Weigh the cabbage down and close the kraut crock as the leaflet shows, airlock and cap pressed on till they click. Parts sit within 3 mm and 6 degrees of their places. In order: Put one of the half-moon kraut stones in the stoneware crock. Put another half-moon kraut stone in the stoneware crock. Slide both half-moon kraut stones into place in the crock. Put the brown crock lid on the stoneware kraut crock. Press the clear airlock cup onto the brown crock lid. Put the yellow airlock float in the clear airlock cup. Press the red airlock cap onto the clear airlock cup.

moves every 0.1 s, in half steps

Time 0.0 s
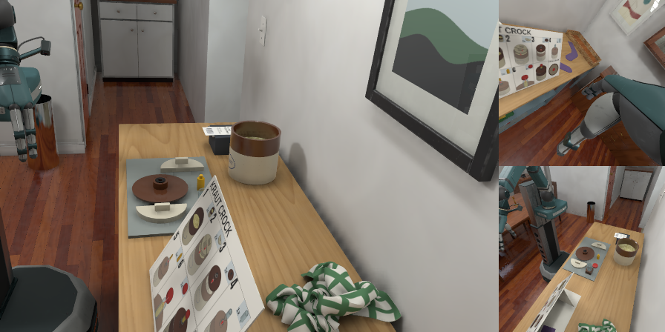C527 R401595448501600500549500413096t515488623i521606624m504606625e341516544

hold
Rm500498500
Ri498500500m500481499
Ri496500500m500456485
Ri495500500m501445462
Rm502460457
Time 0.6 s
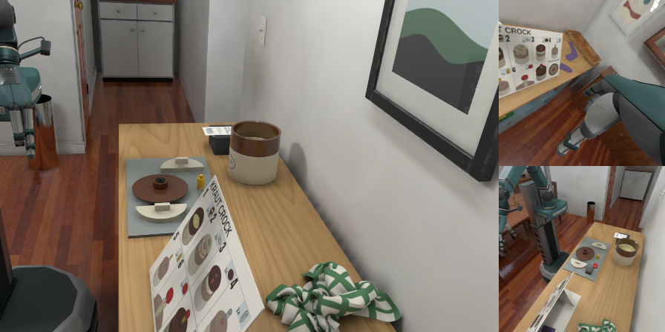C527 R401595448501600500549500413076t515488623i517605624m505552599e341516544

Ri498500500m502483469
Rm501496487
Rm500499493
hold
Rm500500497 B505500503
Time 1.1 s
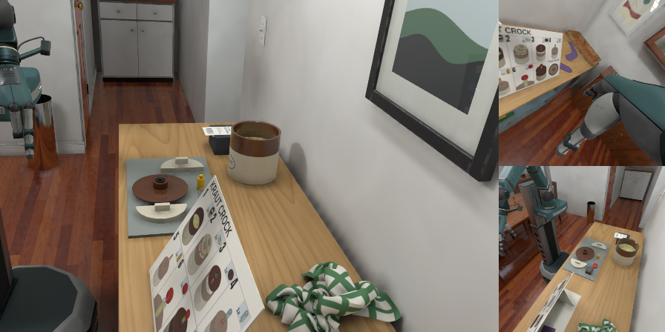C527 R401595448501600500549500413072t515488623i516605624m506543575e341516544

B518500509
B531500515
B535501518
B528500515
hold
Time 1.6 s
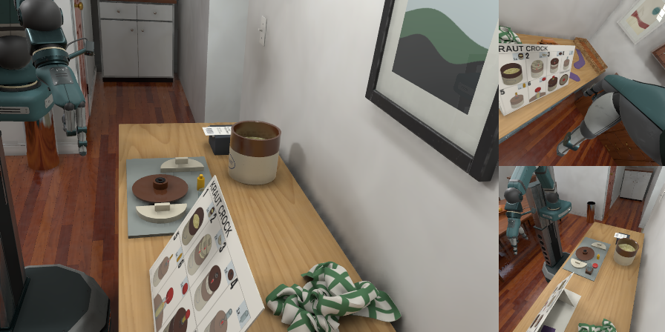C527 R422595455500600500553500415072t515488623i516605624m506544574e356516548

hold
hold
hold
hold
hold
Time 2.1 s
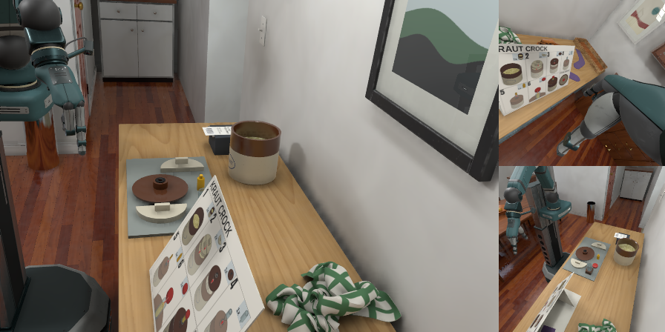C527 R421595455500600500553500415072t515488623i516605624m506544574e357516548

hold
hold
hold
R508496521498494502500t500507502i500494502
R516496544498488502500t500512501i500489501
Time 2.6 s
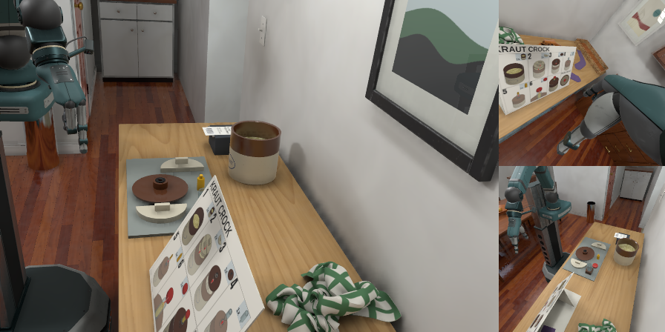C527 R422594458500600500556500417067t515491624i516602625m506544574e356515549

R526510569497480505500i500488501
R535530585495474507500t500511500i500489500
R539544593493468507500t500511500i500489500
R539550593492466510500t500504500i500497500
R538554591492464510500t500516500i500485500m500500498
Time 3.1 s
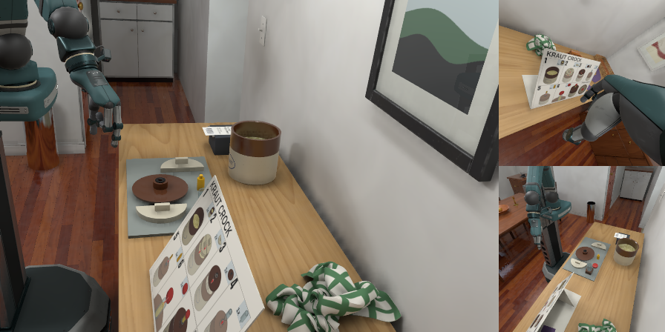C527 R430604480494600493575500434043t515507625i516586626m506544574e356512558

R538554587492466510500t500504500i500496500m500499500
R537556583491466508500t500503500m500500501
R535558581489466508500m500500501
R532560580489464508500
R532560576489464508500
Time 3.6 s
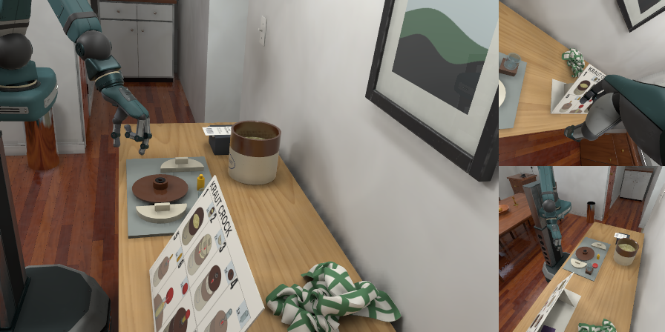C527 R438619500490597480592501462036t515512625i516582626m506543575e361512562

R531562574489466508500
R529566574489466508500
R527568572489466506500
R527572570487466506500
R527580570487466506500
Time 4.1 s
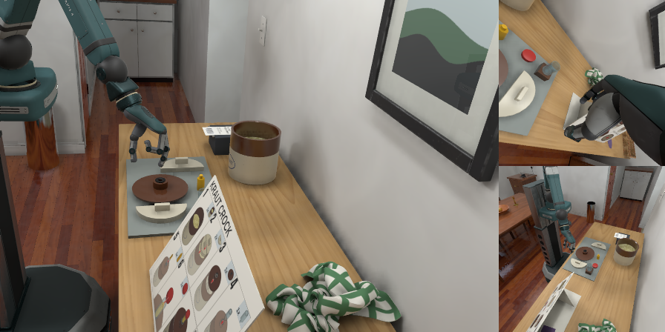C527 R445637517492594466600506493036t515512625i516582626m506543574e371516562

R526586569487466506500
R525592563489468506500
R522596557489470504500
R516596546490474502500
R512594534492480501500
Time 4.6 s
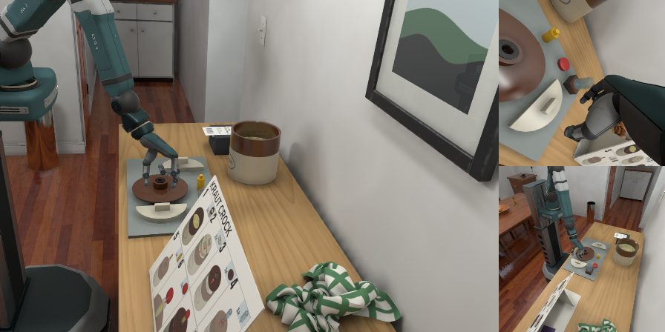C527 R451662530498589455598511518036t515512625i516582626m506543574e388529560

R508578523494486501500
R504558513496492501500
R501530506498496500500
hold
hold
R500498502
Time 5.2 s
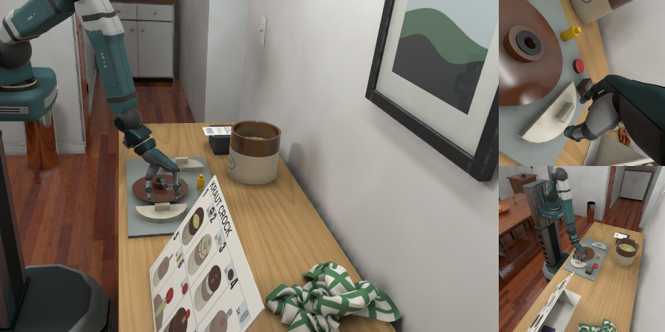C527 R451672533500588453596512524036t515512625i516582626m506543574e396538559

hold
hold
R500512500
R500524502
R500528502
R498522500t500505500i500495500
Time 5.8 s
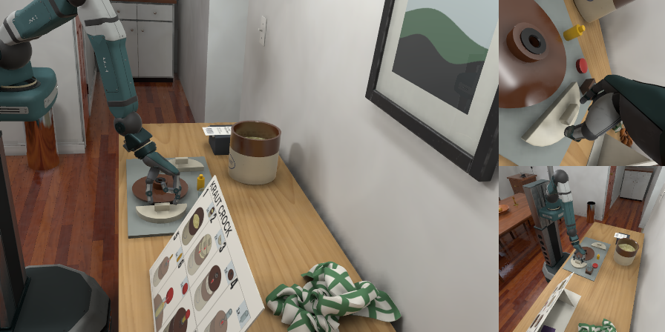C527 R452676533500588453596512524036t515512625i516582626m506543574e399541558

R500518500
R500516500t500505500i500495500
Rt500504500i500495500
R500502500t500499500i500495500
Ri500495500
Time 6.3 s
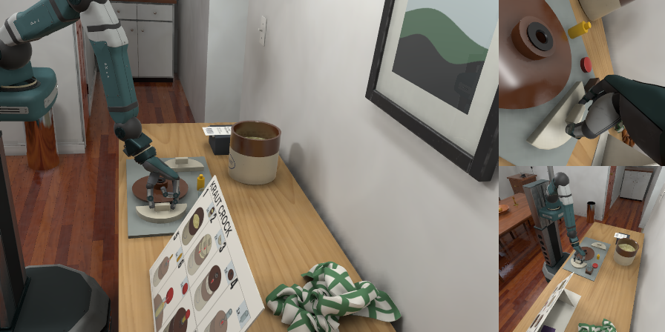C527 R451679533500588453596512524027t515516625i516574626m506543574e400544557

Rt500501500i500499500
Rt500506499i500495499m500500499
Rt501512498i501490498m500500497
Rt501514498i501487497
Ri501487497m500500497
R500496500t500514498i501486497m500500497
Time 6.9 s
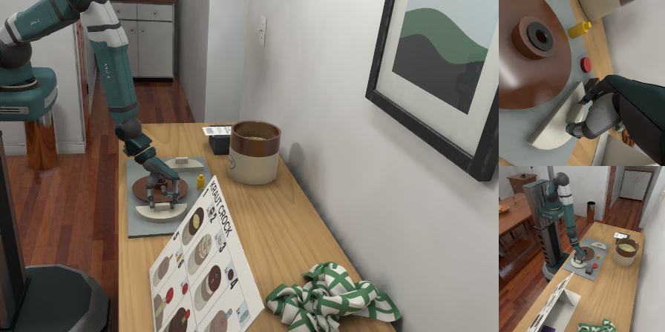C527 R452680533500588453596512524025t515518624i515572625m506544571e400544557

R500480500m500500497
R500456502m500500497
R507430507500498500500
R515414516500496500500m500500497
R528410530500492500500
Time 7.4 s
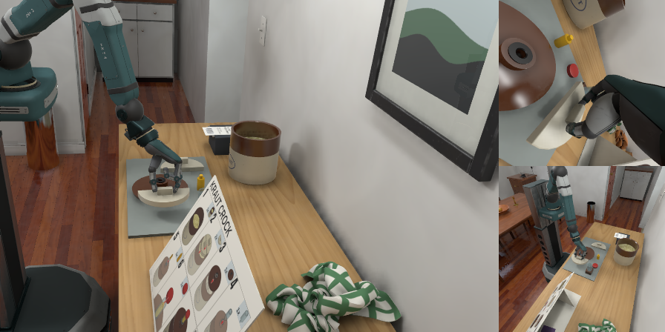C527 R454664535501588453596512526025t515518625i515572625m506544566e394534561

R542412541500488500500m500500497
R552418554500486500500
R559426561500484500500
R564436566500484500500m500501498
R569442571500484500500
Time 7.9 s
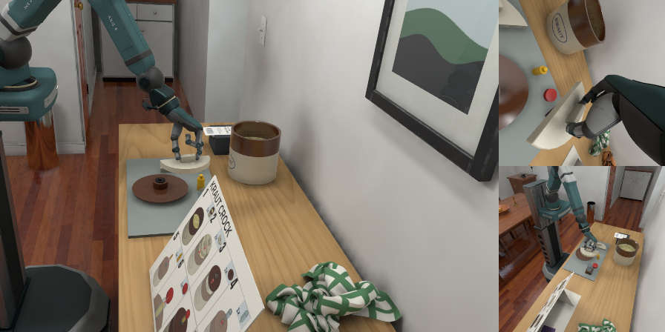C527 R469645550508588453591512539025t515518625i515572625m506544563e387524571

R570448573500484500500
R570454575500484500500
R573458579500484500500
R575462580500484500500
R575466580500484498500
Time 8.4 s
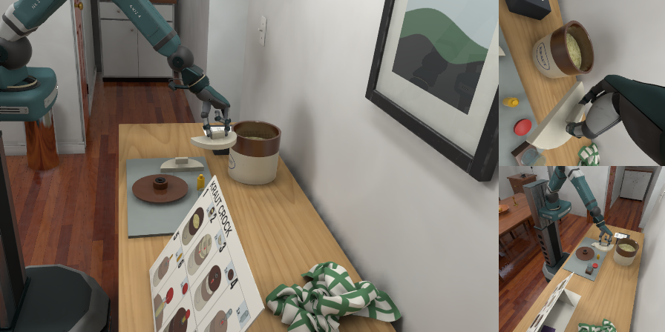C527 R489634570514588455584513552025t515518625i515572625m506545563e390526579

R575470580500486498500
R575474582500486500500
R575480582500486500500
R577486582500488498500
R577492582502488498500
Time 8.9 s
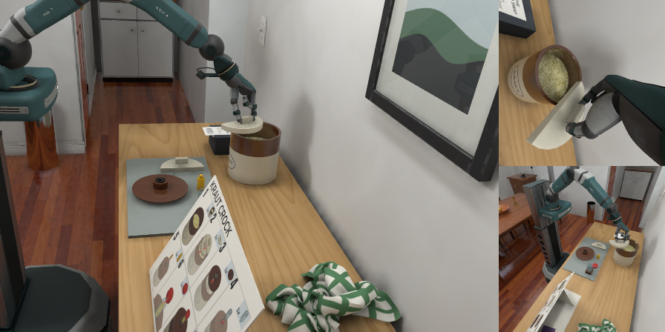C527 R509629590520588457577513562025t515518625i515572625m506545563e399536587

R575504578500488498500
R568516573500490498500
R548528555500492498500
R528532532
R510520512
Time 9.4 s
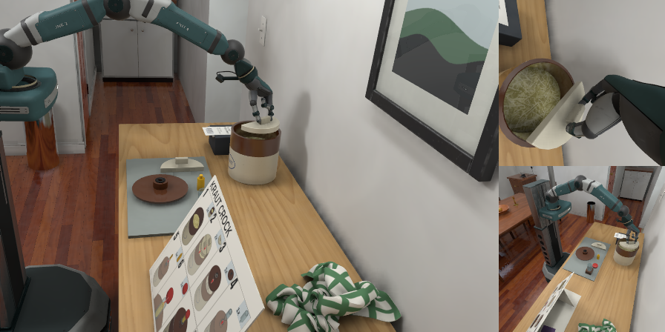C527 R523636604523588459573513567025t515518625i515572625m506545563e410552594

hold
hold
R498498500
R500500500
R498506500502504502500
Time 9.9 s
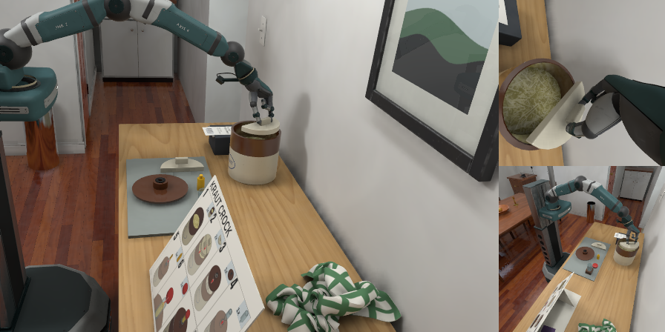C527 R523636604523588459573512567025t515518625i515572625m506545563e410553594

R496514501505506503500
R498522500
R500524500
R500528500
R498534500t499514497
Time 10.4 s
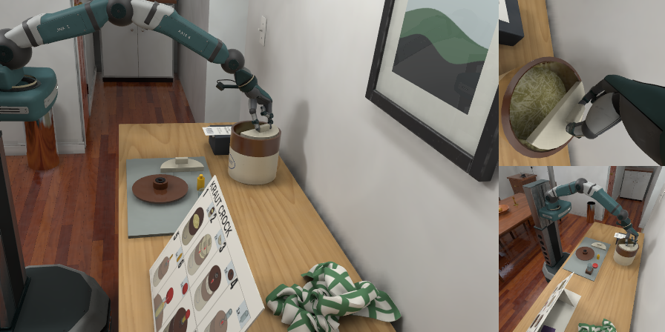C527 R523643605521589460574512566025t515518625i515572625m506545563e412556594

R498540500
R500542500
R500538498
R498530498
R498520500500502502500
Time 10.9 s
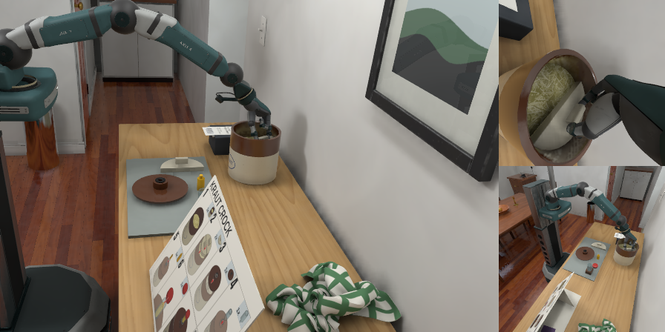C527 R523653604520589460574512566025t514518624i515572625m506545563e414562594

R498512500502504502500
R500502498505508503500
R499498496509514507500
R499498496512518508500
R499498494512520510500
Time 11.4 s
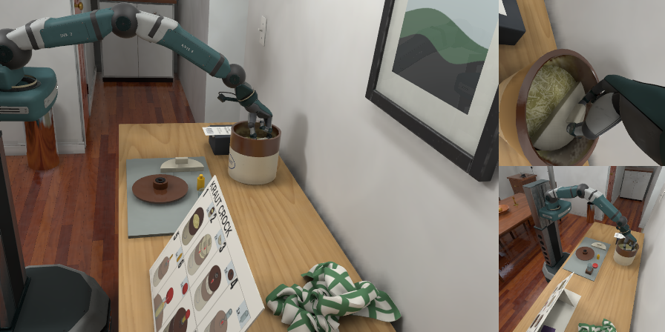C527 R522655604511593465581512558025t514518624i515572625m506545563e415565594

R497496494512520510500
R497496494512520508500
R497498494512522508500
R497498492514522508500
R497498492513522506500
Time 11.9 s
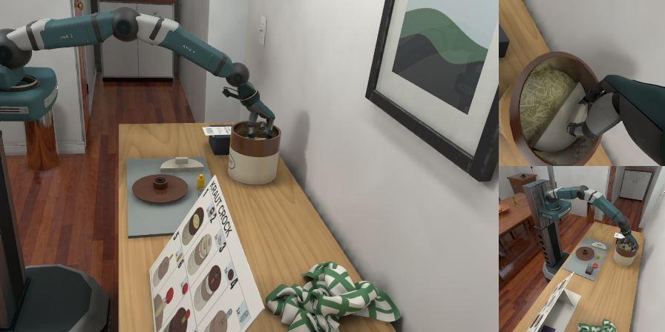C527 R521654603499597475590512542025t514518624i515572625m506545563e415567593

R497498494513522506500
R497498494513522506500
R495498495511522504500
R495498495511520502500
R495498497509516503500
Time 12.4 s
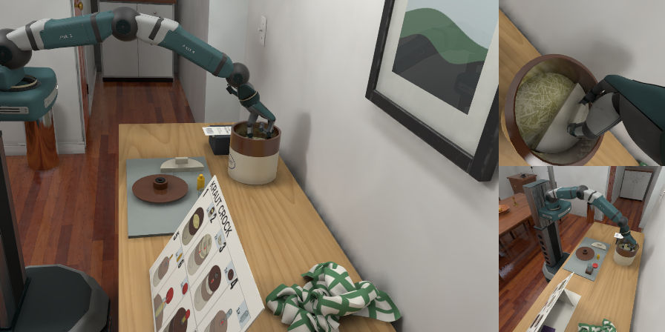C527 R520654602492599486596512525025t513518624i515572625m506545563e415567591

Rt502513498
hold
hold
R502500500
Rt501510498i501489498
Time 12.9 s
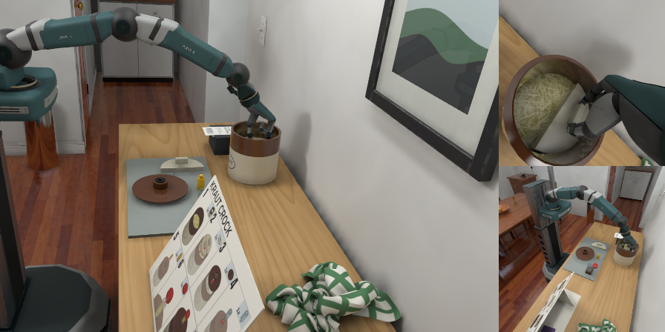C527 R520654602491599488596512524025t514518624i515572625m506545563e415567591

Rt500504500i500497500
R500498500t500499500i500501500
Rt500497500i500503500
R500496500t500495500i500505500
R500480500t500494500i500508500m500499505
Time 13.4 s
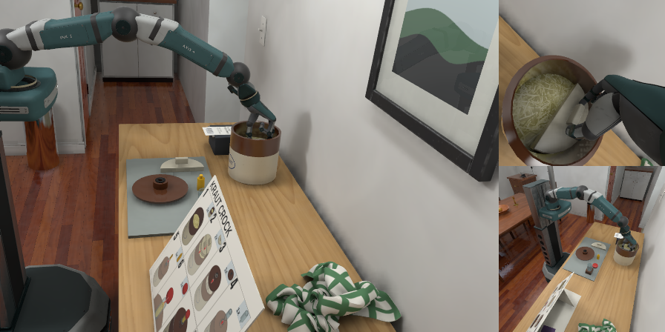C527 R520654602491599488596512524032t514514624i515577625m506545563e416567591

R498460500t501496500m500498507
R492444501m500499509
R482434501t501500500m500500506
R454436504m500501504
R424442505502502502500
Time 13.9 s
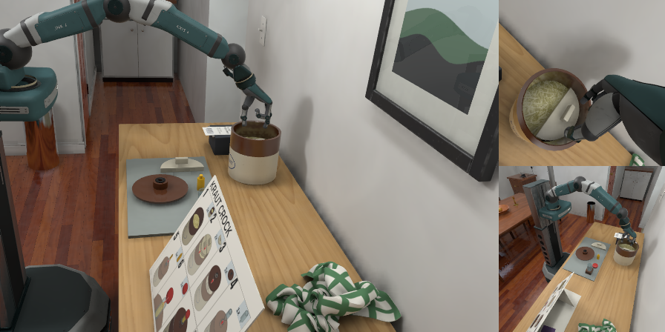C527 R513639603491599488596512524037t515511624i515582625m506543573e411554591

R404460507
R397482506m500500501
R395504506500500502500
R394516508503500504500
R396528508
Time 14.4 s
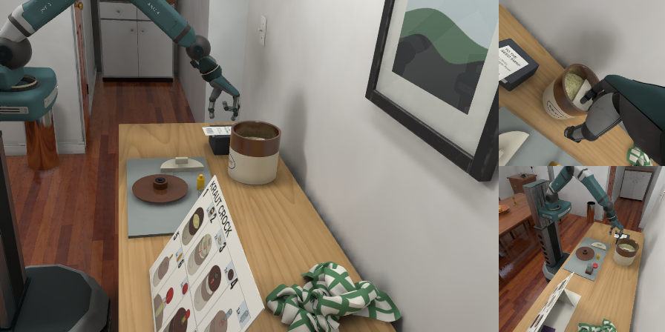C527 R486637605491599490597511523037t515511624i515582625m506544574e394530591

R400538507
R406550508
R414560507502500502500
R422570506
R432580506
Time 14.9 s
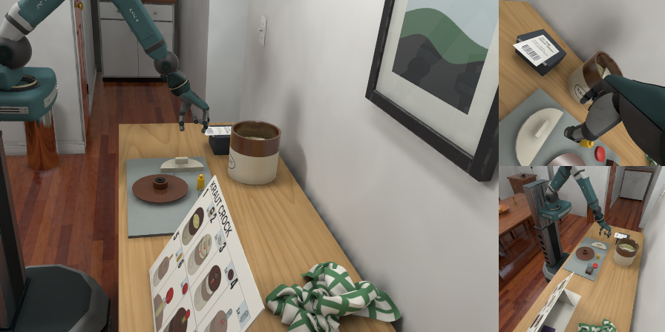C527 R463652607490599492596512524037t515511624i515582625m506544574e389525592

R448588505500500502500
R464588504
R480574501
R490554502500502500500
R496528501
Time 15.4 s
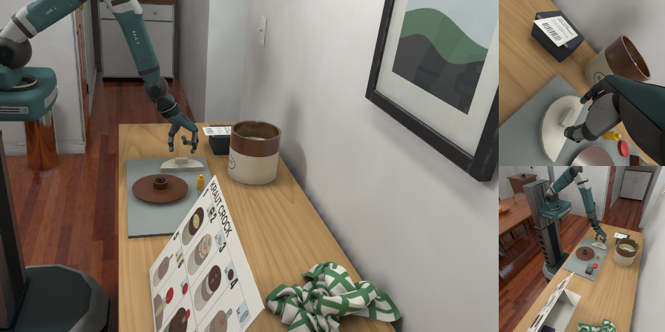C527 R456671607489599492596512523037t515511624i515582625m506544574e398535595

R498508500500500500500
R500500500
hold
R500502500
R500514500
R500526500
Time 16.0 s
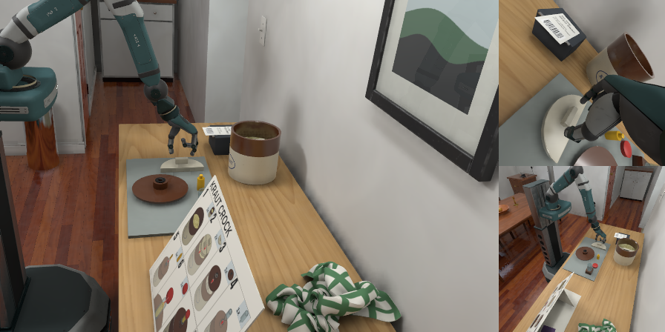C527 R456673607489599492596512524037t515511624i515582625m506544574e399536595

R502530500
R500526500t500505500i500495500
R500520500
R500516500i500495500
R500510500t500504500i500495500
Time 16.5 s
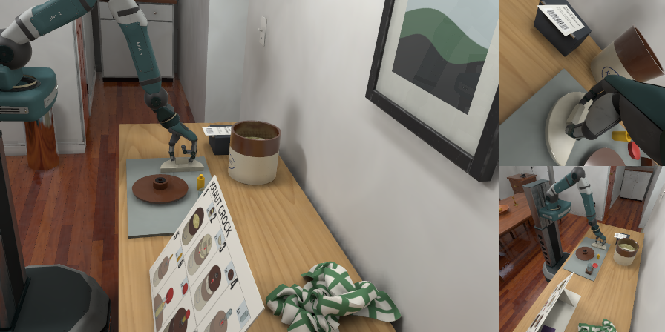C527 R456679607489599492596512524030t515516624i515577625m506544574e403541596

R500504498t500504500i500495500
Rt500499500i500494500
Ri500494500
Rt500504499i501495499
Rt500511499i501491498m500500497
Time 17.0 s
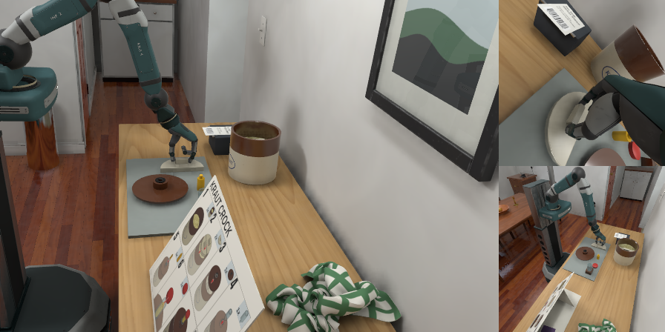C527 R456680607489599492596512524027t515516624i515572625m506544574e403541596

R498500500t501515498i502488497
Rm500500497
R500496500t501514498i502486497m500500497
R500480500i501486497m500500497
R500458500m500500497
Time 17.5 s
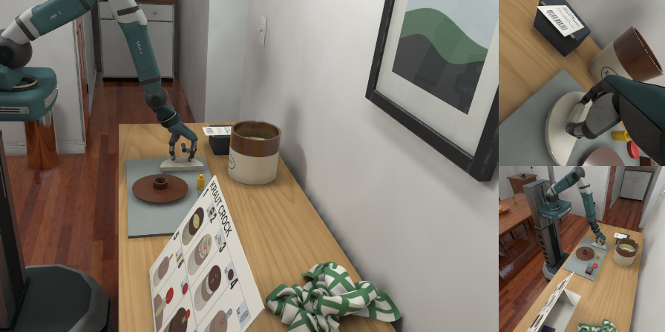C527 R456677607489599492596512524025t515518624i515572625m506544569e402540595

R502432502
R506412501m500500497
R511400502
R519394503m500500497
R529392505
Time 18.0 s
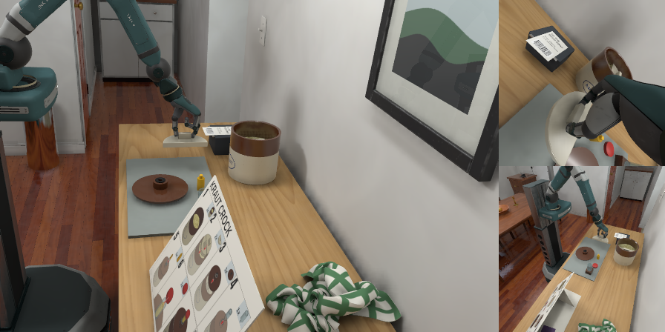C527 R459653608490599492596512524025t515518624i515572625m506544565e389526593

R540394507
R552402509m500501498
R565412511
R580426514
R590440517
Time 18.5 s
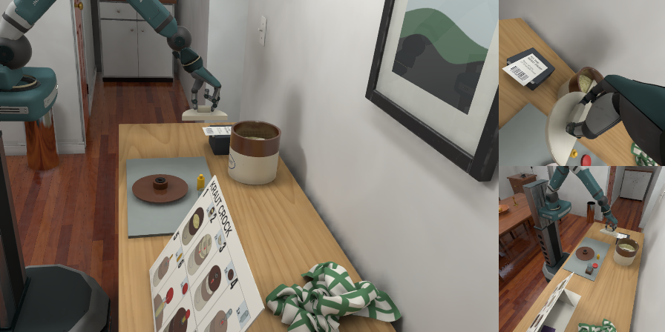C527 R476630611489599492596513524025t515518624i515572625m506545562e384521592

R600458517
R605472518
R607490518
R607504518
R602522517
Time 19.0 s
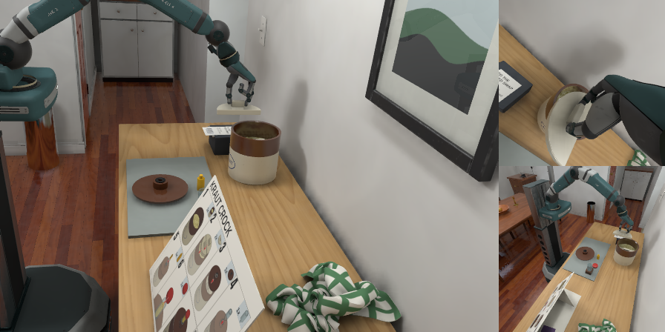C527 R503627615488599492596513524025t515518624i515572625m506545562e399536595

R592534514
R565540511
R538536508
R517522503
hold
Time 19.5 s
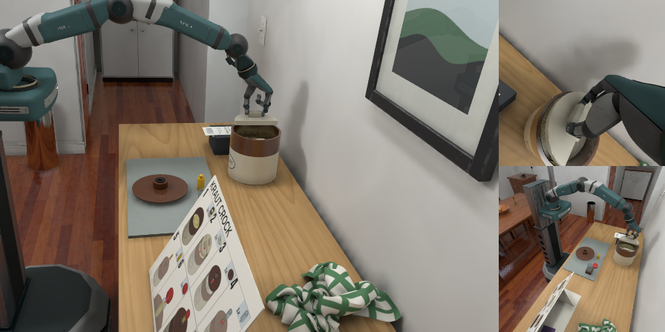C527 R516636618489599492596513524025t515518624i515572625m506545562e411556597

hold
hold
R498508500498496498500
R496518501496494499500
R496524501
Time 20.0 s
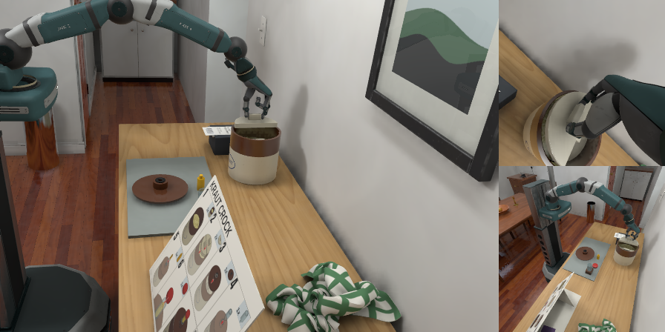C527 R516638618490599491596512526025t515518624i515572625m506545562e411556597

R500524500
R500530500500500500500
R500536500
R500542500
R498544500
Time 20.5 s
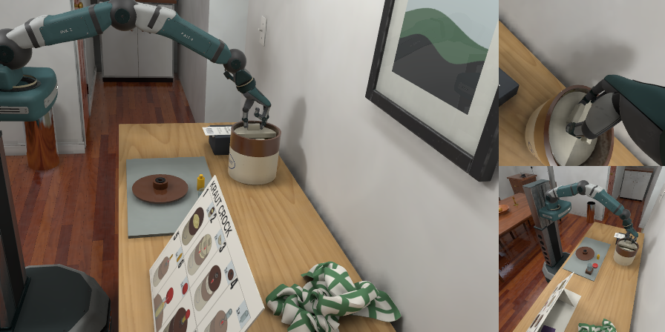C527 R516649618490599491596513526025t515518624i515572625m506545562e413560597

R500534500
R500526500
R500514500502502500500
R500508498504506501500
R504502497506512501500
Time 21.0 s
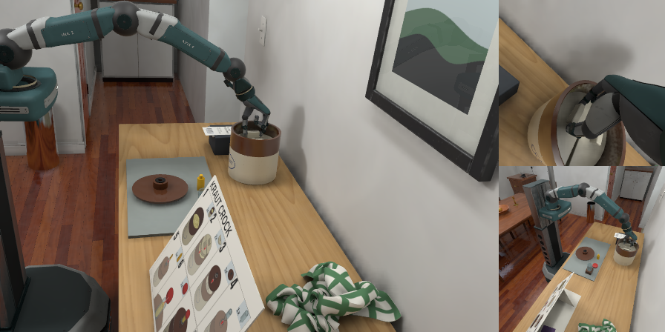C527 R516654618489599493596513523025t515518624i515572625m506545562e414564598

R506498499509518503500
R506498499511520502500
R506498497513522502500
R505498495512524500500
R505496495514524500500
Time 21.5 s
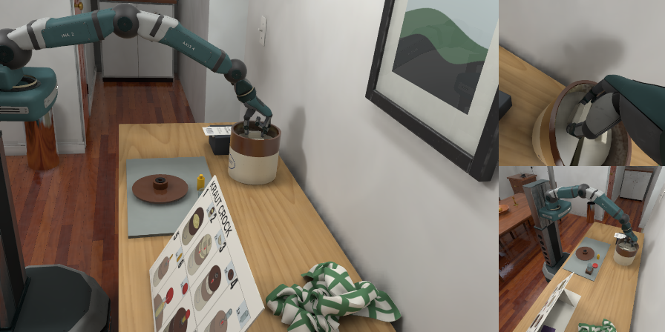C527 R517654618488599505599512506025t514518624i515572625m506545562e414566597

R505498495514524500500
R505498495512524500500
R505498495512524500500
R505498493514524500500
R505498493514524498500
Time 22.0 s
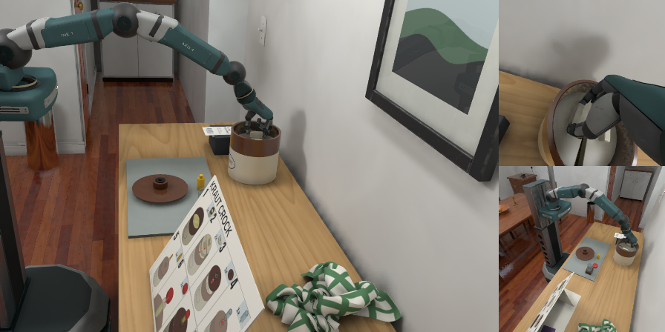C527 R519654618491597520598512485025t513518624i515572625m506545562e414565596

R505498493514522498500
R505498493514522498500
R505498493514522498500t504515497i501488497
R503498493515522495500
R503500493515522495500
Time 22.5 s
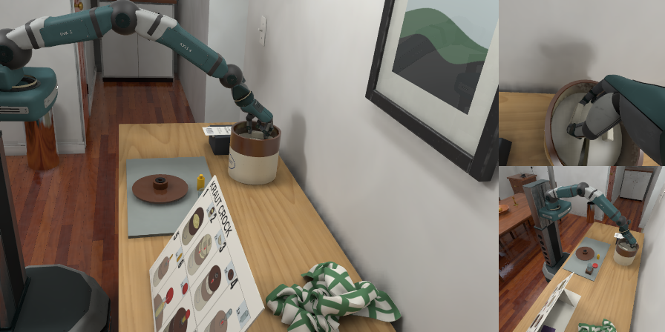C527 R520654617500594534594512468026t513517624i515572625m506545562e414563595

R503500493515522495500t505515498
R503500491515522493500
R503500491515522493500
R503500491517520493500
R501500494517520491500
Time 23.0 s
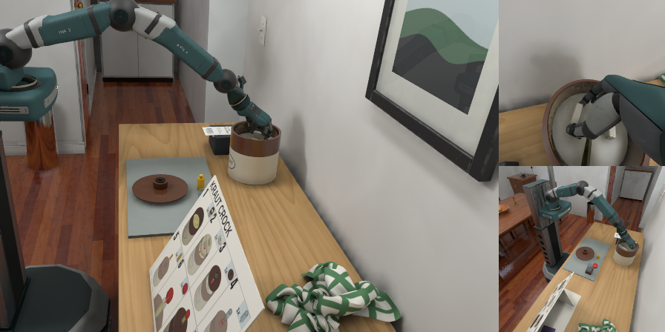C527 R521654616513588546587512452026t514517624i515571625m506545562e413560594

R499500494517518491500
R499500494517518491500
R501500494516516489500
R499500494513514492500
R499500496511510494500
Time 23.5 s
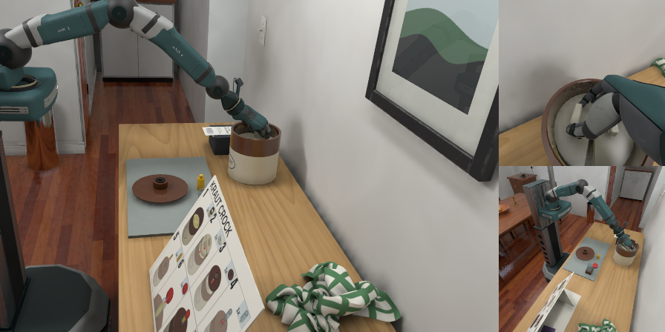C527 R522654616527580554580512442026t514517624i515571625m506545562e412558593

R501500496507506495500
hold
hold
hold
R495500495500502502500t505516497i501489498
R492500491t504512499i501491499
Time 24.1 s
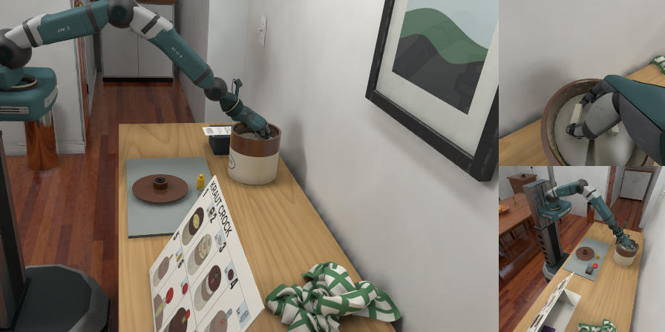C527 R522654615530578555579512440026t514517624i515571625m506545562e412558593

R492500491t501504500i500497500
Rt500498500i500501500
Rt500496500i500502500
R500496498t500495500i500504500
R500478498t500494500i500508500m500499505
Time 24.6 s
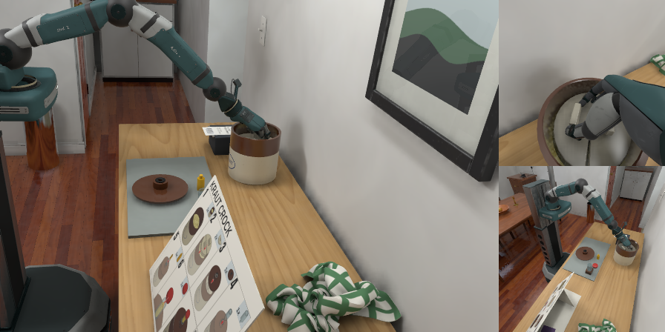C527 R521654614530578555579512440031t514514625i515575626m506545562e412557593

R498464500t501498500m500499506
R498466500494494499500t501488500i500516500m500500506
R500474502486486498500t501486500i500516500m500500506
R502482502479480498500m500500506
R502484502475476496500
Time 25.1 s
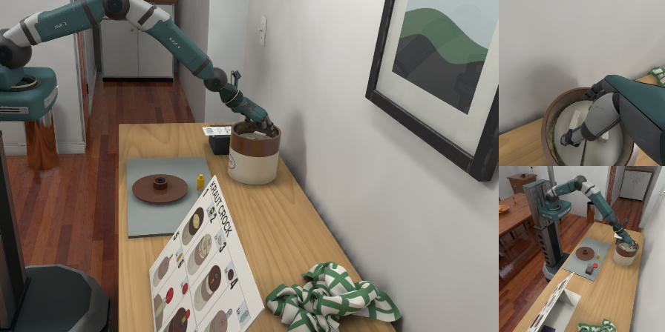C527 R520647614526582550584506446056t515498625i515595626m506544572e410552593

R500486502475474494500
R498488502475474494500
R498490500473474497500
R498490500473474497500
R498490498473474497500
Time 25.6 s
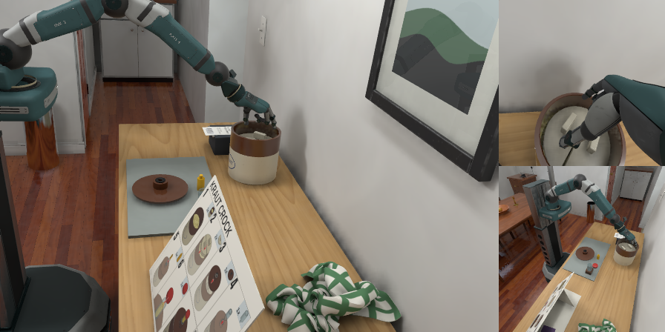C527 R520644613519592534594492468058t515497625i515596626m506544574e409551593

R498492498473474497500
R498494498475474494500
R496496499475476494500
R496496499475476496500
R496498499473474497500
